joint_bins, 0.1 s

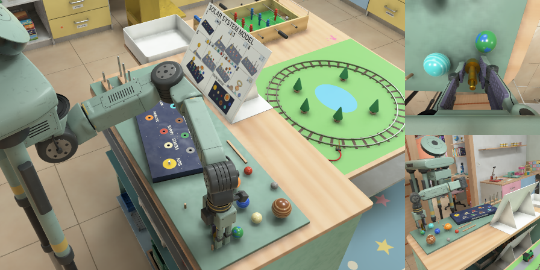R joints 13 105 93 103 76 84 -105, 439 -455 33, 0 0 -100, -17 -98 0, 28. Torso joints 580. Base. Camera -17 -914 1029, 48 55 -69, 75 -66 0

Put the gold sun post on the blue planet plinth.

127 132 124 127 124 132 129 1 128 128 128 128
